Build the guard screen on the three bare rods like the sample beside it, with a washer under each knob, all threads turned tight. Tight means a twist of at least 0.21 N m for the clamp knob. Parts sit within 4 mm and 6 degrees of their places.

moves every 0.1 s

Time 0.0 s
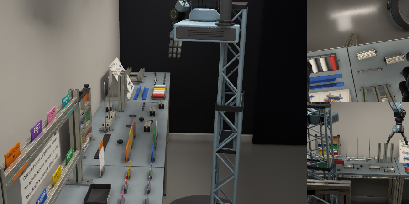C517 R540618932499600500475500403152t500408676i530590678m500590678r470590678e583463866

R499499499
B497500500
B489500500
B478500500
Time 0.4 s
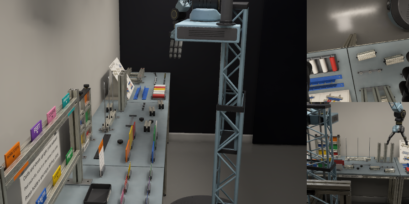C517 R542618932500600500475500403152t500408676i530590678m500590678r470590678e585464866

B466500500
R503499499 B456500500
B448500500
B442500500
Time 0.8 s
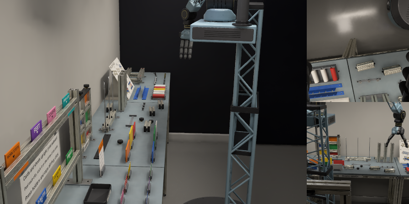C517 R561617927499600500475500403152t500408676i530590678m500590678r470590678e602464861

B437500500
B433500500
B432500499
B433500499
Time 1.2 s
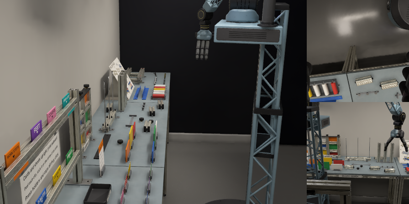C517 R589617919499600500475500403152t500408676i530590678m500590678r470590678e629464854

B437500500
B442500500
B448500500
B456500500
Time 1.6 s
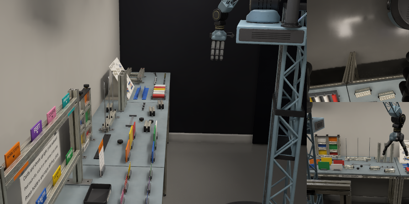C517 R612617913499600500475500403152t500408676i530590678m500590678r470590678e654464848

B467500500
B478500499
B489500499
B501500496
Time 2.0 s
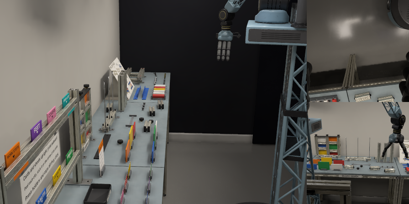C517 R621617911499600500475500403152t500408676i530590678m500590678r470590678e664464845

B514500486
B526500473
R500501501 B537499460
B547498448
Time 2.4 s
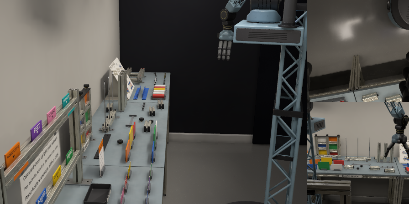C517 R625617917499600500466500406152t500408676i530590678m500590678r470590678e663464847

B555497439
R500500500 B561496435
B565496431
B567496430
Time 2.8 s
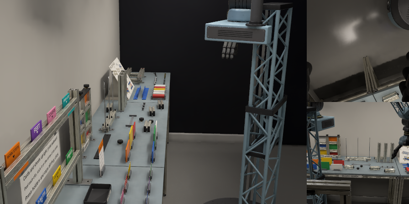C517 R638617929499600500448500415152t500408676i530590678m500590678r470590678e662464853

B566496430
B562496433
B556497440
B548497449
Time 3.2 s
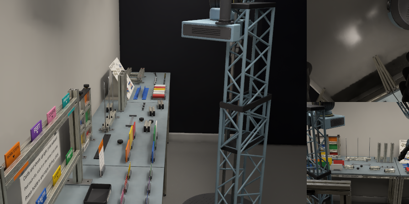C517 R653618938499600500433500426152t500408676i530590678m500590678r470590678e661464859

B539498459
R500499499 B528499471
R499499500 B516499485
R499499500
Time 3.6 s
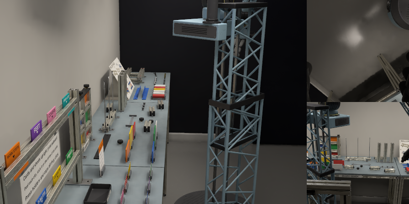C517 R658617942499600500427500431152t500408676i530590678m500590678r470590678e660464862

hold
hold
hold
R499500500
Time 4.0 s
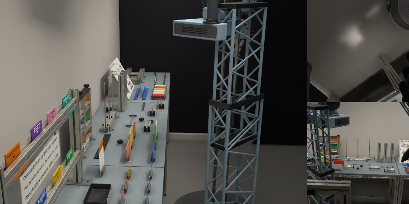C517 R658617942499600501427500431152t500408676i530590678m500590678r470590678e660464862

hold
hold
hold
hold
Re496498502
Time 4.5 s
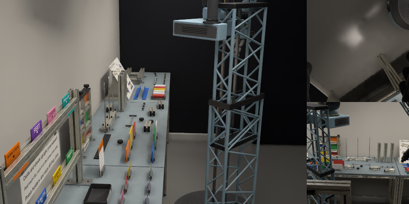C517 R658617941499600501427500431152t500408676i530590678m500590678r470590678e660464862

Re487494507
Re480491511
Re478491512
Re478491512
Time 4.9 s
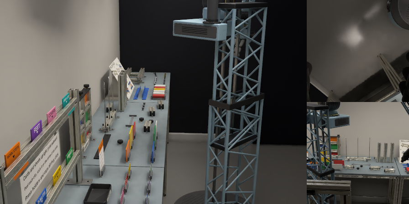C517 R658617941499600501427500431152t500408676i530590678m500590678r470590678e653460866

Re478492512
R499500500e479494511
R498500500e479495511
Re478495511
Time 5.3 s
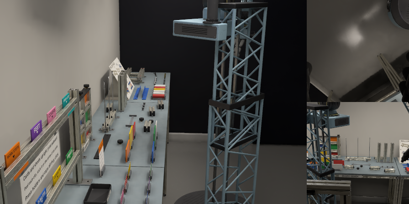C517 R658618941499600501427500432152t500408676i530590678m500590678r470590678e645458870

Re479496511
Re479497510
Re479498510
Re479499510
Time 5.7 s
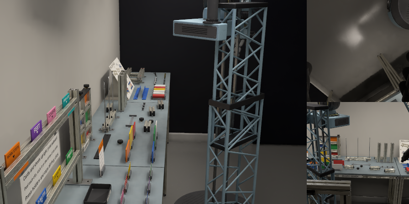C517 R658617941500600501427500432152t500408676i530590678m500590678r470590678e636456875

R496500500500501501500t500502500i500498500m500498500r500498500e482499509
R487502500500504502500t500506500i500494500m500494500r500494500e488500506
R475505500500508504500t500509500i500491500m500491500r500491500e493501504
R461509500499513507500t500510500i500490500m500490500r500490500e494502504
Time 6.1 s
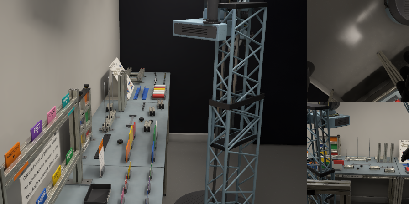C517 R653618941496600501423498436147t500414676i530584679m500584679r470584679e630456877

R449511500499518509500t500510499i500490499m500490499r500490499e494504506
R443513500498520511500t500508499i500490499m500490499r500490499e495506506
R441514500498520511500t500507500i500490500m500490500r500490500
R441513501497520511500t500506500i500490500m500490500r500490500
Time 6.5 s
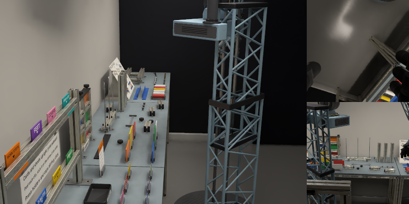C517 R630624941482598501409484460123t500424676i530571678m500571678r470571678e627458880

R440513501496520512500t500507500i500489500m500489500r500489500
R440513500495520512500t500508500i500489500m500489500r500489500
R441513500495520512500t500508499i500489500m500489500r500489500
R441513500494519512500t500509499i500489500m500489500r500489500
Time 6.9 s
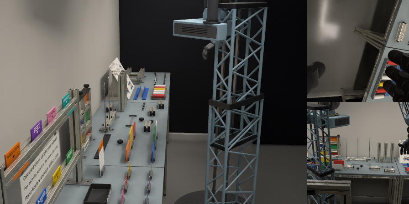C517 R604629942467594502406468490102t500432676i530557678m500557678r470557678e625463884

R441514500493519512500t500509500i500488500m500488500r500488500e498518510
R441514500493519512500t500510500i500488500m500488500r500488500e497520511
R441515500492518512500t500510500i500488500m500488500r500488500e499523511
R441515500491518512500t500510500i500488500m500488500r500488500
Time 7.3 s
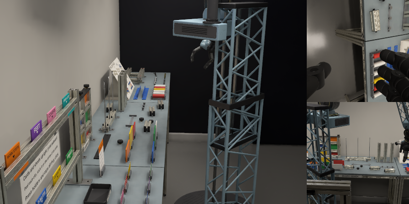C517 R578635941453588503414453521077t500443676i530543678m500543678r470543678e623471888

R442516500490517512500t500510500i500495500m500495500r500495500
R441517501490517512500t500511500i500495500m500495500r500495500
R441518501490517512500t500511500i500497500m500497500r500497500
R442518501489516512500t500512500i500497500m500497500r500497500
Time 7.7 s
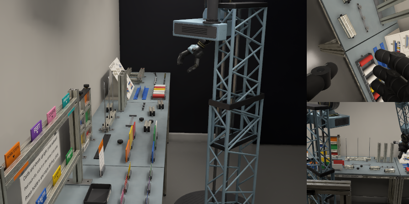C517 R553643941440580503431446549058t500454676i530536678m500536678r470536678e622485894

R443518500488515512500t500505499i500497499m500497499r500497499e494539512
R442519500487515512500t500501500i500499500m500499500r500499500e492543512
R442520501487515512500t500502500e491545511
R443521501487514512500t500503500i500499500m500499500r500499500
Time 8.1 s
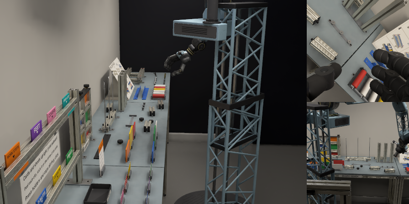C517 R528650941428569503454449572051t500460676i530534678m500534678r470534678e617501899

R443521501486514512500t500514497i500493499m500493499r500493499
R442521500486513512500t500502500i500500501m500500501r500500501
R443522500486512511500t500500501i500502500m500502500r500502500
R443522500485512511500
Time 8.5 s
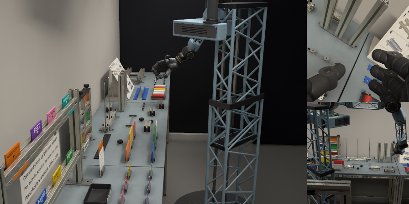C517 R503659941418557503476461589044t500465675i530533678m500533678r470533678e609521902

R442521501484511512500
R442521501484511512500
R443521501484510512500
R446521500484509511500e462548494
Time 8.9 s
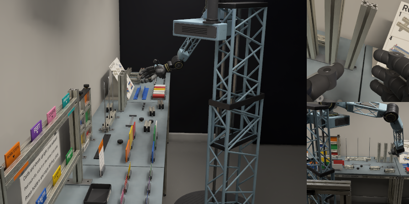C517 R478668941410544504496482598047t500464676i530534678m500534678r470534678e595542902

R452519500486508510500
R464514500490506508500
R478508500494504505500
R492503501497502502500
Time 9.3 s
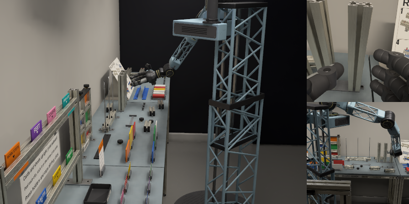C517 R462674941406535505505499600047t500464676i530534678m500534678r470534678e583556899

R498501501
hold
hold
R492502499
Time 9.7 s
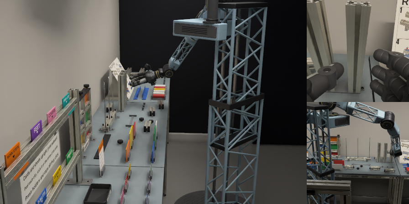C517 R461674941406534505505500600047t500464676i530534678m500534678r470534678e582557899

R483504498
R475505499e478506497
R472504501e473505496
R474502501e476505496
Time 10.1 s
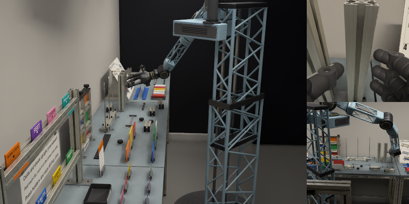C517 R450676941406534505505500600047t500464676i530534678m500534678r470534678e573560897

R480502501t500503499i500499500m500499500r500499500e483504496
R489501501t500506499i500495500m500495500r500495500e490504498
Ri500492500m500492500r500492500e498501499
Rt500505500i500491500m500491500r500491500
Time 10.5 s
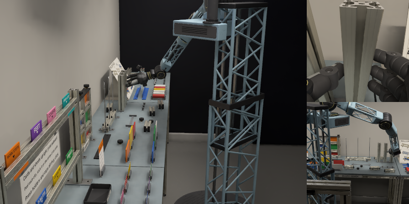C517 R446676941406534505505500600037t500468675i530529678m500529678r470529678e568561896

Rt500504500i500496500m500496500r500496500
Rt500499500i500501500m500500501r500500501
Rt500511497i500496499m500496499r500496499
Rt500522492i500489496m500490496r500489496
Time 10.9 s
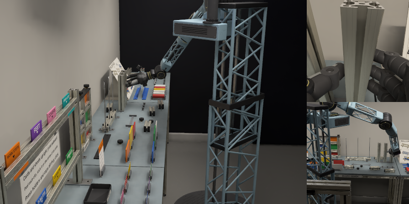C517 R446676941406534505505500600033t500470675i530527678m500526678r470527678e569561896

R500498500t500530488i500484495m500484495r500484495
R500491500i500484495m500485495r500484494
R500479500t500529488i500483495m500484495r500483494
R501462501
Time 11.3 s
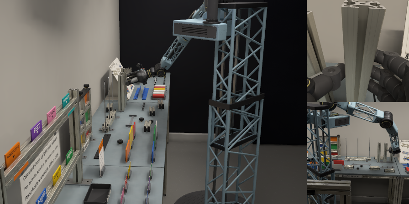C517 R446671941406534505506500600030t500472675i530526677m500525677r470526678e570558898

R501450501500500499500
R498452501498500495500
R495459502496499490500
R493464502495498487500
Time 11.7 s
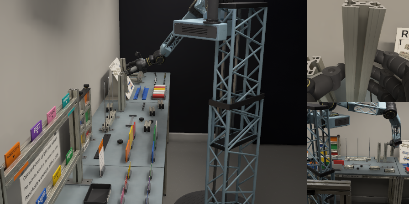C517 R446652942410544504506503600030t500472675i530526678m500525677r470526678e574537903

R493464502494499487500
R494464501495499487500
R494463501496499486500
R492463502496500485500
